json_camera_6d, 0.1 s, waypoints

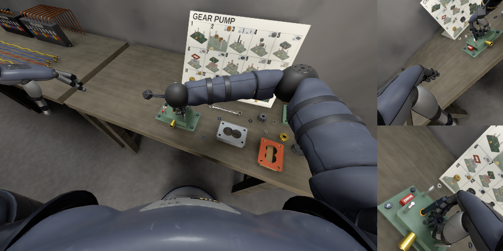R -35 -75 605, 0 52 85, 12 -85 52, 32, tips 15 22 124, 24 66 126, 6 70 125, -10 43 56, -22 41 51. L -391 -84 418, 0 52 85, -52 73 -45, 96, tips 15 12 123, 21 -106 124, 4 -106 125, -13 -107 122, -28 -104 102. Base. Head 1 58. Camera 1405, 0 -52 -85
{"right": {"position": [-0.035, -0.075, 0.605], "rotation": [-0.993, -0.099, 0.065, 0.118, -0.849, 0.515], "gripper": 0.032, "thumb": [0.015, 0.022, 0.124], "index": [0.024, 0.066, 0.126], "middle": [0.006, 0.070, 0.125], "ring": [-0.010, 0.043, 0.056], "little": [-0.022, 0.041, 0.051]}, "left": {"position": [-0.391, -0.084, 0.418], "rotation": [0.857, 0.439, -0.272, -0.516, 0.731, -0.447], "gripper": 0.096, "thumb": [0.015, 0.012, 0.123], "index": [0.021, -0.106, 0.124], "middle": [0.004, -0.106, 0.125], "ring": [-0.013, -0.107, 0.122], "little": [-0.028, -0.104, 0.102]}, "base": [0.000, 0.000, 0.000], "head": [0.023, 1.019]}

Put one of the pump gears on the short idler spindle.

{"right": {"position": [-0.035, -0.075, 0.604], "rotation": [-0.994, -0.092, 0.060, 0.110, -0.847, 0.521], "gripper": 0.017, "thumb": [0.015, 0.029, 0.123], "index": [0.023, 0.063, 0.126], "middle": [0.007, 0.065, 0.124], "ring": [-0.010, 0.043, 0.056], "little": [-0.021, 0.041, 0.051]}, "left": {"position": [-0.391, -0.084, 0.417], "rotation": [0.856, 0.439, -0.272, -0.516, 0.731, -0.447], "gripper": 0.096, "thumb": [0.015, 0.012, 0.123], "index": [0.021, -0.106, 0.124], "middle": [0.004, -0.106, 0.125], "ring": [-0.013, -0.107, 0.122], "little": [-0.028, -0.104, 0.102]}, "base": [0.000, 0.000, 0.000], "head": [0.023, 1.019]}
